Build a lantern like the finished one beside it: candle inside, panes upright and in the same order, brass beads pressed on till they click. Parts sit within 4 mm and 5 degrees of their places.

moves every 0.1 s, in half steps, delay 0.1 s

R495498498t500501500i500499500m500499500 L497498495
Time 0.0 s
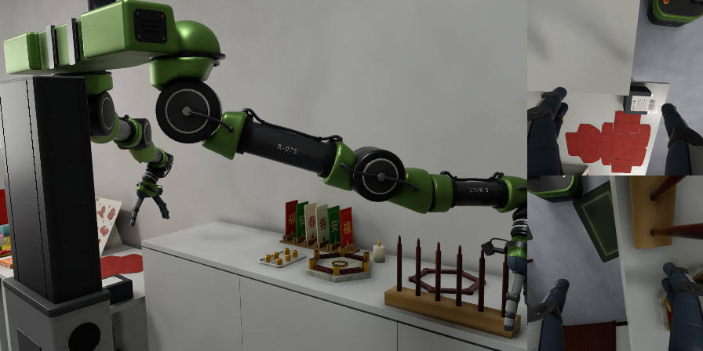C508 R627609485500600500571500571126t500425646i512574647m488574647e554538492 L385609726500600500429500429126t500575645i512426647m488426647e392522657

R507488501500494496500t500509500i500491500m500491500
R526474503499484489500t500512500i500488500m500488500
R543458519510484484500t500511499i500489499m500489499
R551446542526490481500t500510499i500490499m500490499
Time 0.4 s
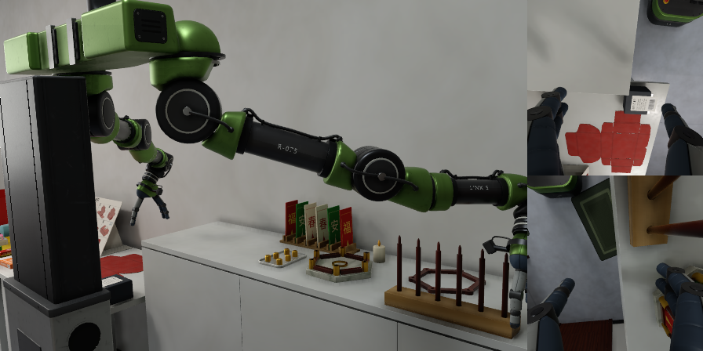C508 R630606486504600501566497575108t500437646i512562647m488562647e554537493 L385609726500600500429500429126t500575645i512426647m488426647e392523657

R556442570535498476500t500511500i500489500m500489500
R557444599534504470500t500512500i500488500m500488500
R559450613523496465500t500512500i500488500m500488500
R562458614507480459500t500512500i500488500m500488500
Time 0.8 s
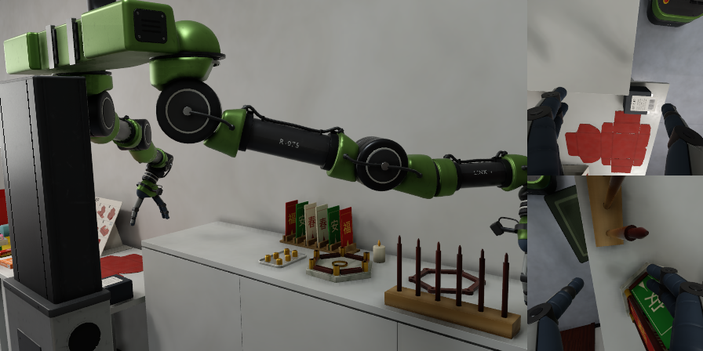C508 R641597500519597518563474573080t500451645i512548647m488548647e555534495 L385609726500600500429500429126t500575645i512426647m488426647e392523657

R556468606495462462500t500506500i500495500m500495500
R540478596488450470500t500523496i500483498m500483498
R515490595489458483500t500506500i500495500m500495500
R495500600493474490500t500522495i500482497m500482497 L499496494
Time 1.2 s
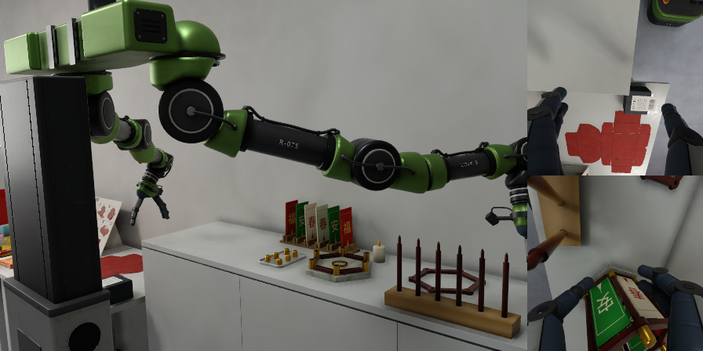C508 R649593517531593520540468586049t500468644i512534646m488534646e554534504 L385609726500600500429500429126t500575645i512426647m488426647e392523657

R476510607503504492500t500492502i500505501m500505501
R466518614514538491500
R456526621525564488500
R448528632534578488500
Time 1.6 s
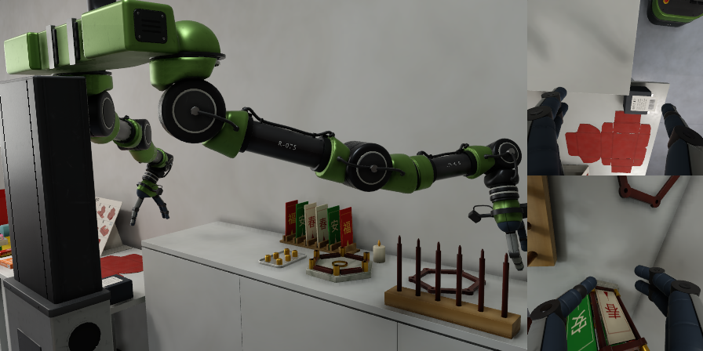C508 R647595533537591520545464582056t500463646i512537647m488537647e551536511 L385609726500600500429500429126t500575645i512426647m488426647e393523657

R443528639543586488500
R440526642548590488500
R440522638553592490500
R441518635556592491500
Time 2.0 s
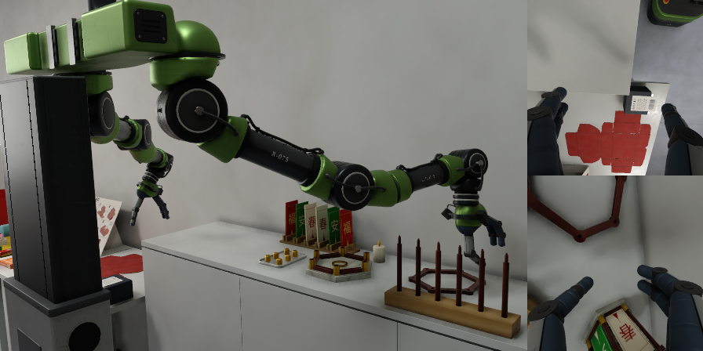C508 R638600559555582518574443536061t500461646i512539647m488539647e541551520 L385609726500600500429500429126t500575645i512426647m488426647e392523657

R442512633557590494500
R441510631562590499500
R438508630564588504500
R438508628568586507500
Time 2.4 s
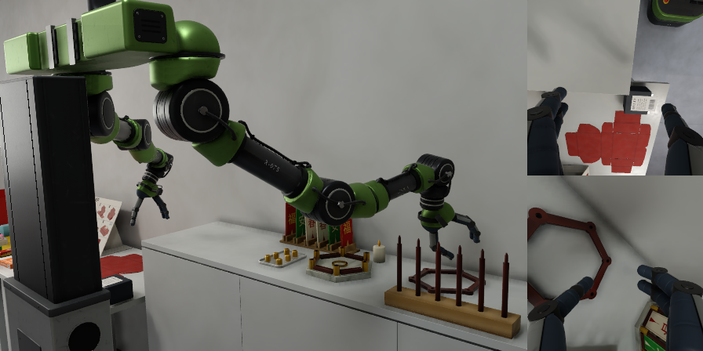C508 R630602579564575513576438484061t500460646i512539647m488539647e534558525 L385609726500600500429500429126t500575645i512426647m488426647e392523657

R433504628571582512500
R427504629572578516500
R420502628571568519500
R410500626569556518500
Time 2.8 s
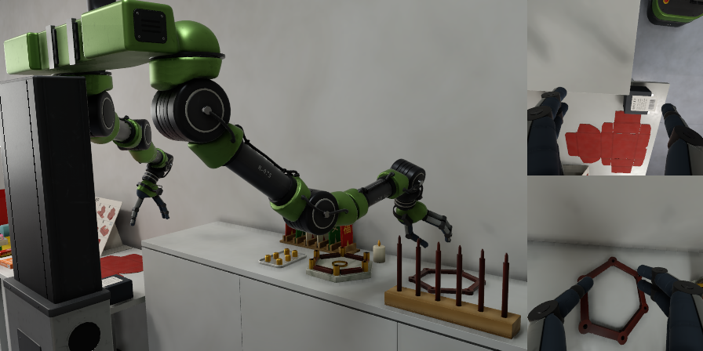C508 R618603603565575513557463426061t500460646i512539647m488539647e523565531 L385609726500600500429500429126t500575645i512426647m488426647e393523657

R400500620562542519500
R390498613555530518500
R383498599542516518500
R376502584526500516500
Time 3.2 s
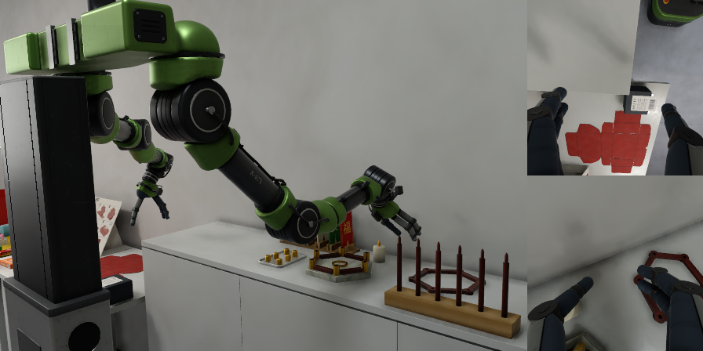C508 R604603621562575522542491410061t500460646i512539647m488539647e515570533 L385609726500600500429500429126t500575645i512426647m488426647e393523657

R384506563511488513500
R400508542500482509500
R431506522496484506500
hold
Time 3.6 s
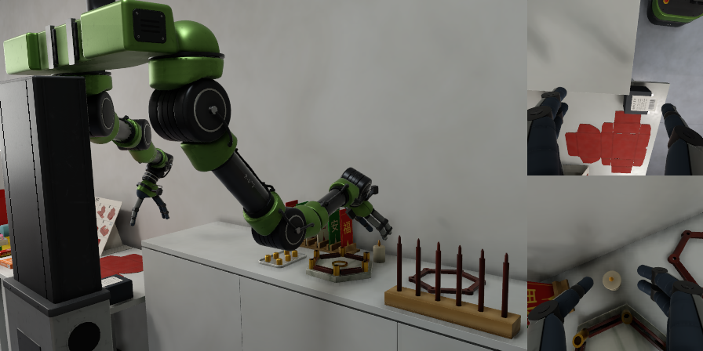C508 R584604633555578530548500412061t500460646i512539647m488539647e507575535 L385609726500600500429500429126t500575645i512426647m488426647e393523657

hold
R496500497498498501500
hold
hold
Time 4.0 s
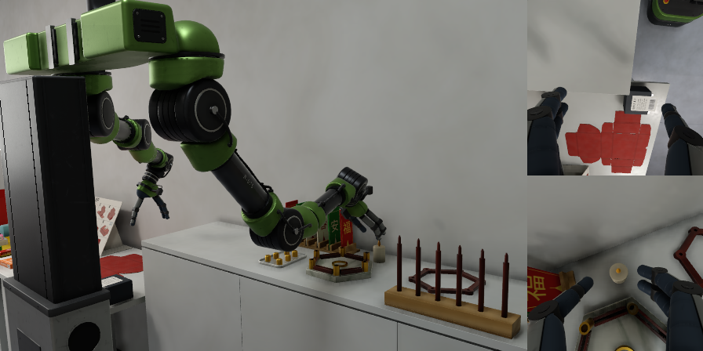C508 R582605633553579531550500413061t500460646i512539647m488539647e506575535 L385609726500600500429500429126t500575645i512426647m488426647e393523657

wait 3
R500496496
R501496493
hold
hold
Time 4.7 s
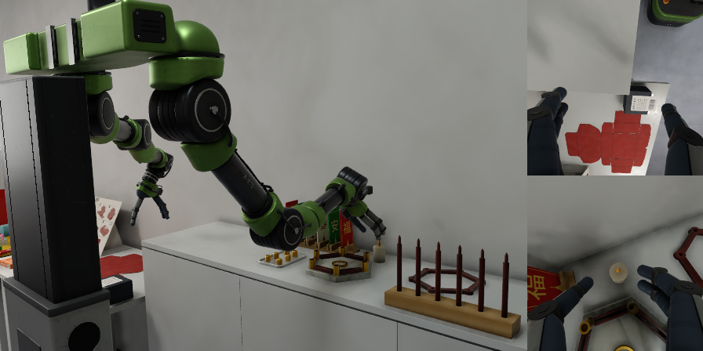C508 R582604633553579530550499413061t500460646i512539647m488539647e506575535 L385609726500600500429500429126t500575645i512426647m488426647e393523657

hold
R501500497
R508516498
R518536500
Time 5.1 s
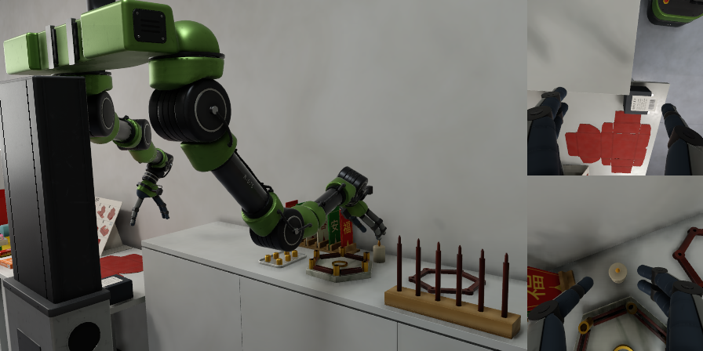C508 R583605633553579530550499413061t500460646i512539647m488539647e506575535 L385609726500600500429500429126t500575645i512426647m488426647e393523657

R523552502502500499500
R526558503
R521556503
R517552503
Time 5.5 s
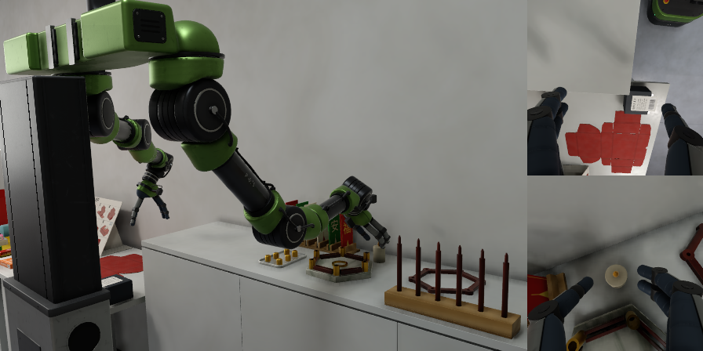C508 R587614634554579531550500413061t500460646i512539647m488539647e508573536 L385609726500600500429500429126t500575645i512426647m488426647e393523657

R510546502
R506536499
R504522498
hold
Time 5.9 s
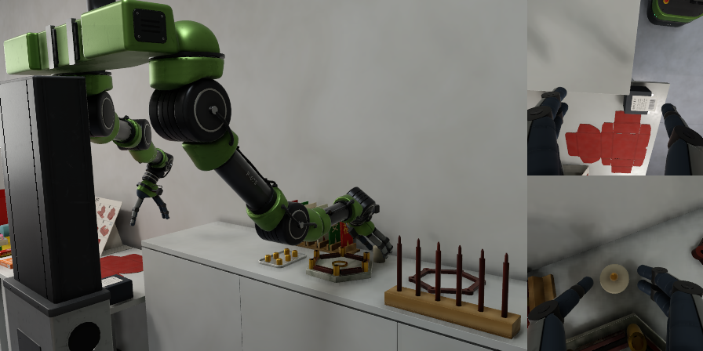C508 R588621635554579531550500413061t500460646i512539647m488539647e510572537 L385609726500600500429500429126t500575645i512426647m488426647e393523657

hold
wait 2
Rt500505500i500495500m500495500
hold
Rt500505500i500495500m500495500
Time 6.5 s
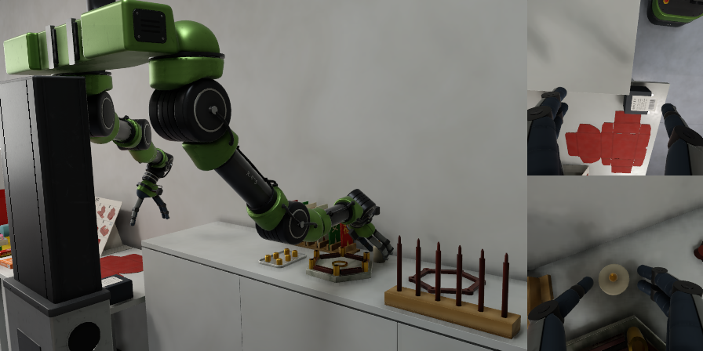C508 R588621635554579531550500413059t500461646i512538647m488538647e510571537 L385609726500600500429500429126t500575645i512426647m488426647e393523657

Rt500506500i500495500m500495500
Rt500506500i500495500m500495500
Rt500506500i500495500m500495500
Rt500506500i500495500m500495500
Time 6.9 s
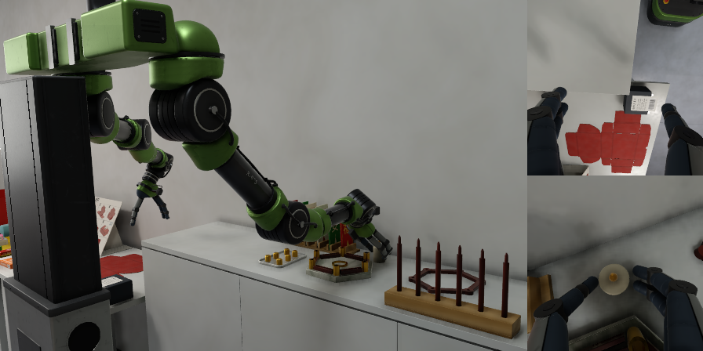C508 R588621635554579531550500413046t500469646i512532647m488532647e510571537 L385609726500600500429500429126t500575645i512426647m488426647e393523657

Rt500506500i500494500m500494500
Rt500506500i500494500m500494500
Rt500507500i500494500m500494500
Rt500503499i500499499m500499499
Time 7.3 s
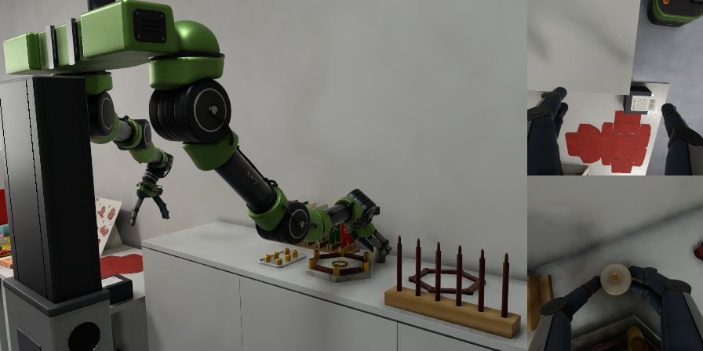C508 R588621635554579531550500413033t500476647i512525647m488525647e510571537 L385609726500600500429500429126t500575645i512426647m488426647e393523657

Rt500508497i500495498m500494498
Rt500514495i500490497m500489497
Rt500517493i500486496m500486496
Rt500516494
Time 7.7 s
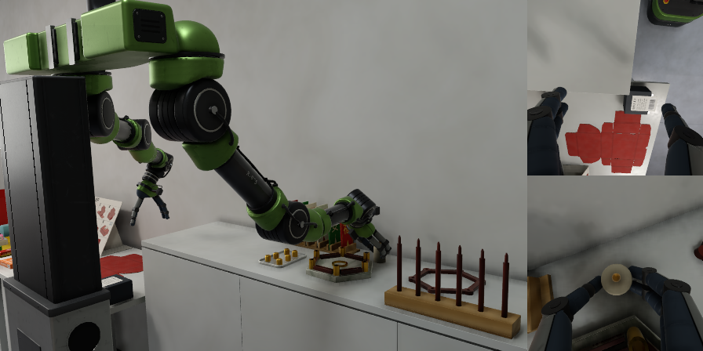C508 R588621635554579531550500413030t500478645i512525647m488525647e510571537 L385609726500600500429500429126t500575645i512426647m488426647e393523657

Ri500486496m500486496
R498494496
R498484496
R499470498
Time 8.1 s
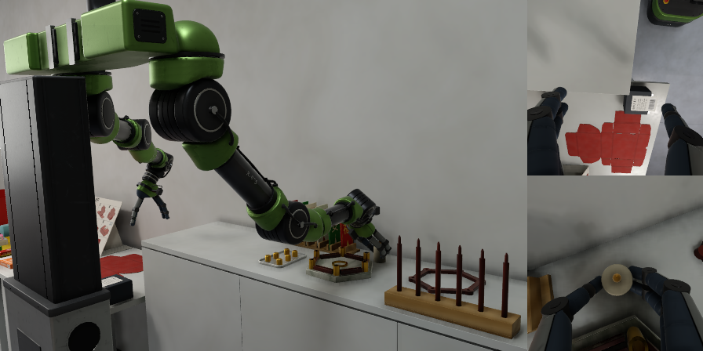C508 R588621635554579531550500413030t500478645i512525647m488525647e510572537 L385609726500600500429500429126t500575645i512426647m488426647e393523657

R501456497
R501448497
R500444496
R500454496
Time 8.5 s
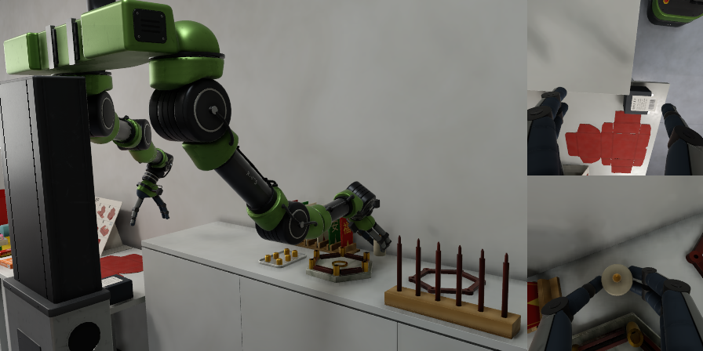C508 R588613635554579531550500413030t500478645i512525647m488525647e510572537 L385609726500600500429500429126t500575645i512426647m488426647e393523657

hold
R500486496
hold
hold
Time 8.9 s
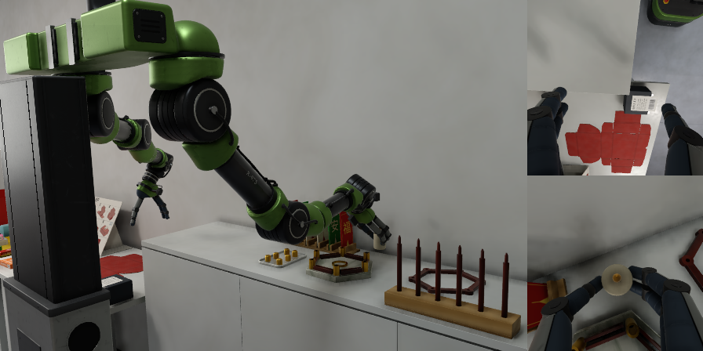C508 R588610635554579531550500413030t500478645i512525647m488525647e510571537 L385609726500600500429500429126t500575645i512426647m488426647e393523657

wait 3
R480484492504494500500
R457470485506488499500
R431456473508482498500
R410452461507478497500
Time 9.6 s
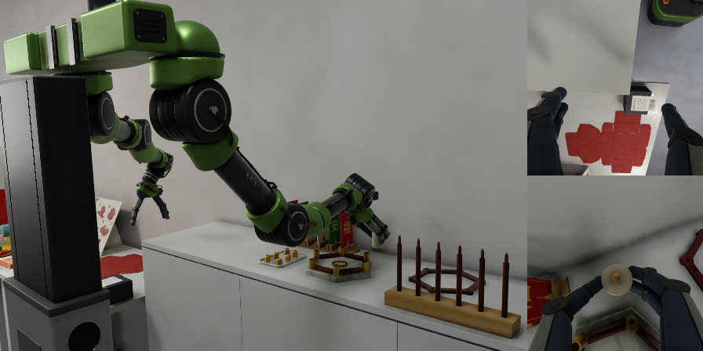C508 R585607634553578534553501415030t500478645i512525647m488525647e507576534 L385609726500600500429500429126t500575645i512426647m488426647e393523657

R396454446504474498500
R387462432497474499500
R388476425494478501500
R397490425492482502500
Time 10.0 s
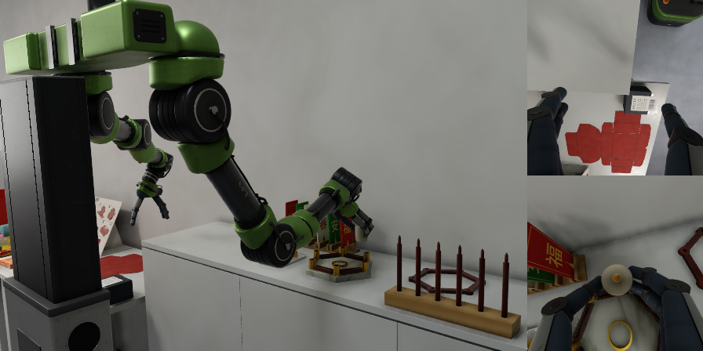C508 R568600626548577542564502423030t500478645i512525647m488525647e497585524 L385609726500600500429500429126t500575645i512426647m488426647e393523657

R419508439492486502500
R442524455491490500500
R467542474
R484554485
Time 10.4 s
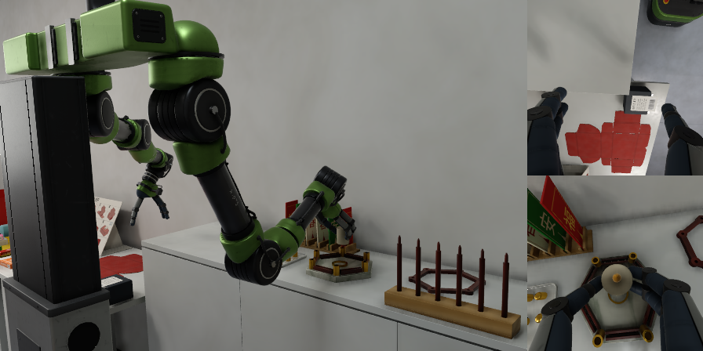C508 R555602617545578543570499429030t500478645i512525647m488525647e491590518 L385609726500600500429500429126t500575645i512426647m488426647e393523657

R497556493
R499552494
R500534496
hold
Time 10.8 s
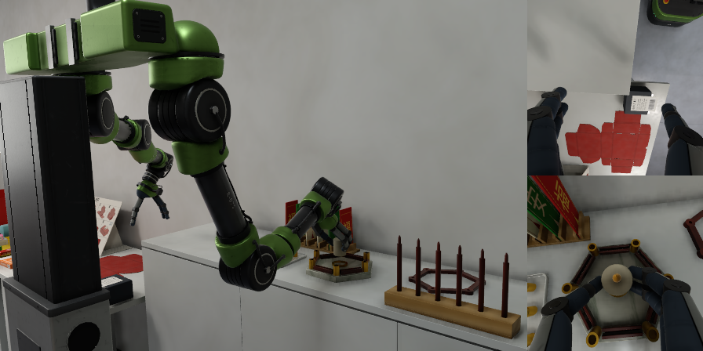C508 R554611616545579542570498429030t500478645i512525647m488525647e489591515 L385609726500600500429500429126t500575645i512426647m488426647e393523657

hold
hold
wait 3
R500508496
R501516497
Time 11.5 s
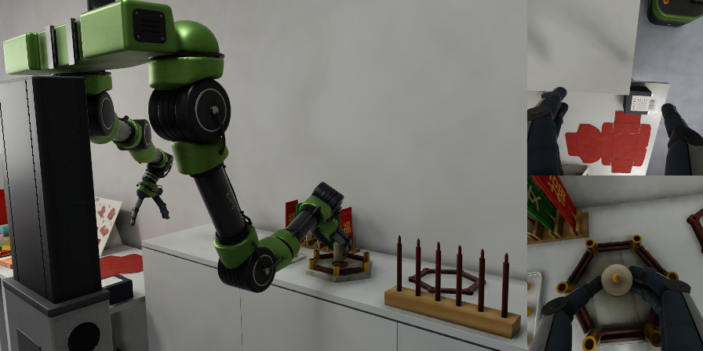C508 R554612616545579542570498429030t500478645i512525647m488525647e489592515 L385609726500600500429500429126t500575645i512426647m488426647e393523657

R499522498
R499520498
R498518496
R500514496
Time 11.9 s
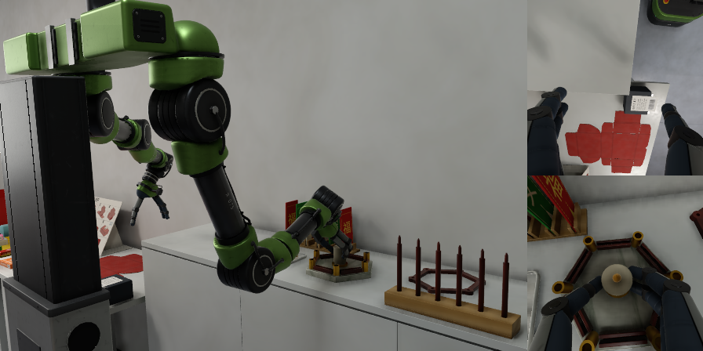C508 R554616616545579542570498429030t500478645i512525647m488525647e488592515 L385609726500600500429500429126t500575645i512426647m488426647e393523657

R500510496
hold
hold
hold
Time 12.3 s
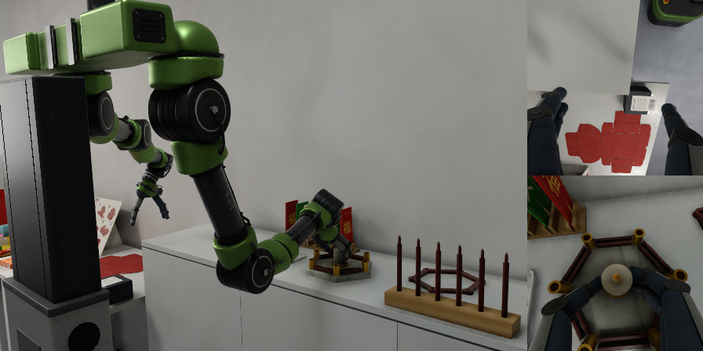C508 R554617616545579542570498429031t500478645i512525647m488525647e488592514 L385609726500600500429500429126t500575645i512426647m488426647e393523657

hold
Rt500507498i500493498m500492498
Rt500500501i500499500m500499500
Rt500499500i500502500m500502500
Rt500498500i500503500m500503500
Rt500497499i500504500m500504500
Rt500491500i500507500m500507500
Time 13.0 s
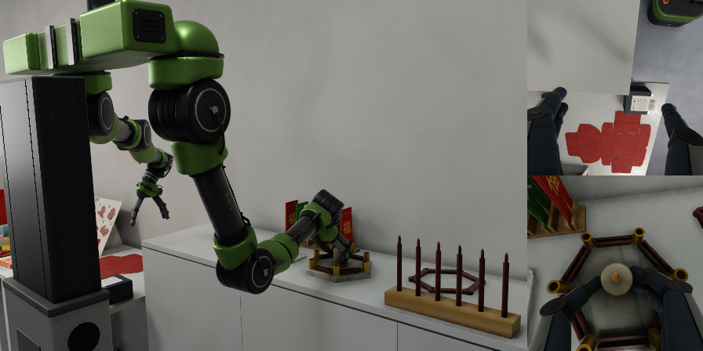C508 R554617616545579542570498429036t500475645i512528647m488528647e488592514 L385609726500600500429500429126t500575645i512426647m488426647e393523657

Rt500485500i500512500m500512500
Ri500509500m500509500
hold
hold
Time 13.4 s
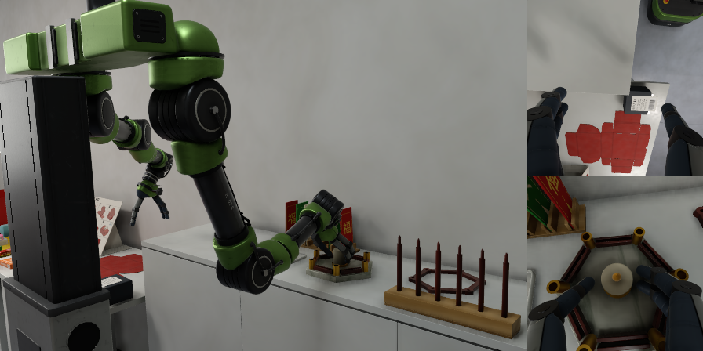C508 R554617616545579542570498429060t500461645i512538647m488538647e488592514 L385609726500600500429500429126t500575645i512426647m488426647e393523657

hold
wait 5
R501482497
R501464497
R501446497
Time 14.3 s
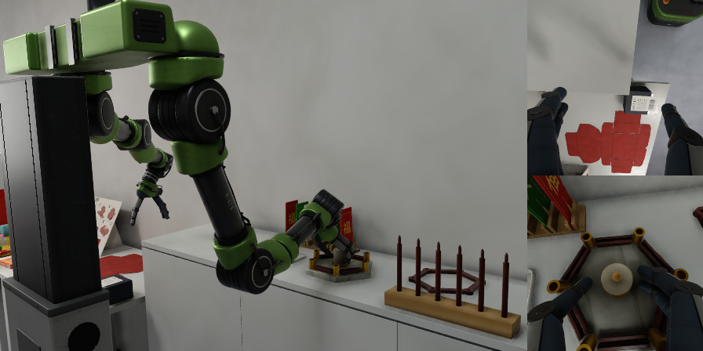C508 R554616616545579542570498429062t500460645i512539647m488539647e488592515 L385609726500600500429500429126t500575645i512426647m488426647e393523657

R498438496
R499438498
R499446498
R501464497
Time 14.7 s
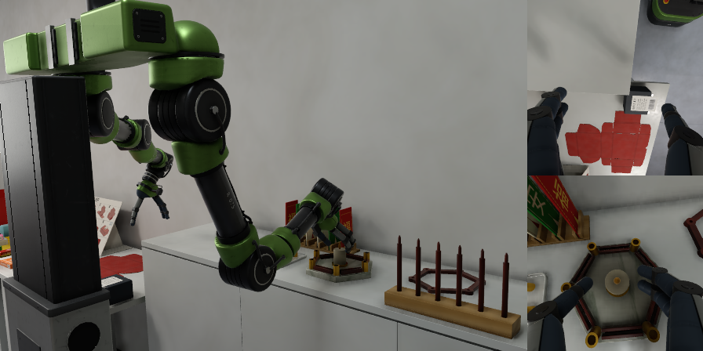C508 R554608616545579542570498429062t500460645i512539647m488539647e489591516 L385609726500600500429500429126t500575645i512426647m488426647e393523657

R500480496
hold
hold
hold
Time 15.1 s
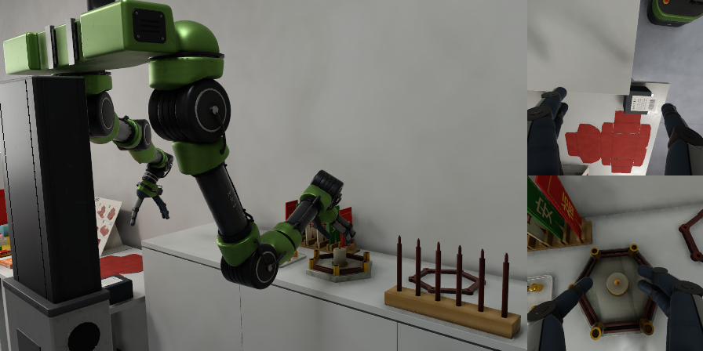C508 R554604616545579542570498429062t500460645i512539647m488539647e490590517 L385609726500600500429500429126t500575645i512426647m488426647e393523657

hold
R492492475509494500500t500508500i500492500m500492500
R488484448519486498500t500512500i500488500m500488500
R489482410526482490500t500512500i500488500m500488500
R495482380530480479500t500502500i500498500m500498500
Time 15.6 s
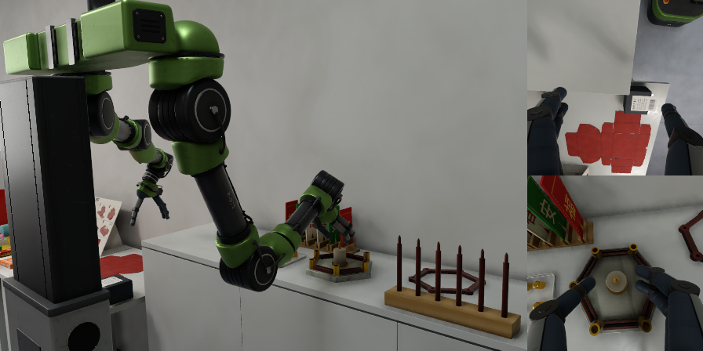C508 R553602612544576548573501432045t500469645i512531647m488531647e487593511 L385609727500600500429500429126t500575645i512426647m488426647e393523657

R505488360531484472500t500507499i500494499m500494499
R517492352530488470500t500502500i500498500m500498500
R525498350531494472500t500508498i500493498m500493498
R532502351529498473500t500501500i500498500m500498500
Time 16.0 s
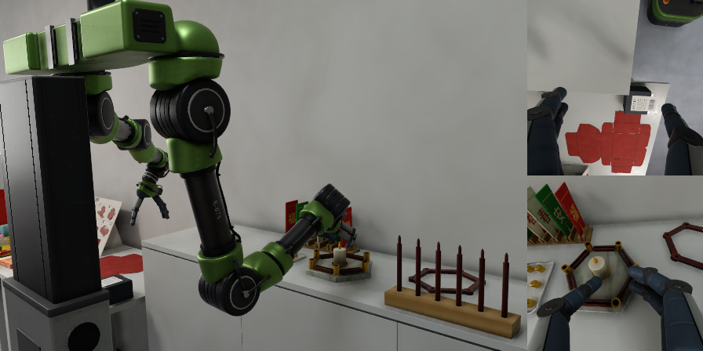C508 R554600591549560564579501439034t500474645i512526646m488526646e475598493 L385609726500600500429500429126t500575645i512426647m488426647e393523657

R537504351532504474500t500504499i500497499m500497499
R540506354533506475500t500498501i500502501m500502501
R545508354536508474500i500501501m500501501
R548508357538510473500
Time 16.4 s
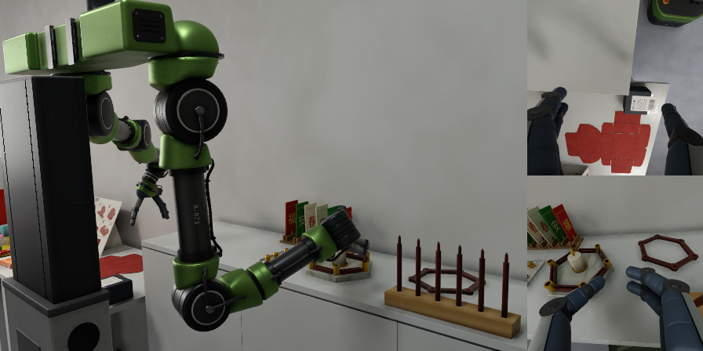C508 R560600567556540572579500438030t500476645i512524646m488524646e462599486 L385609726500600500429500429126t500575645i512426647m488426647e393523657

R554508369539512470500
R558508385538514468500
R559508411533516468500
R553506434529516473500
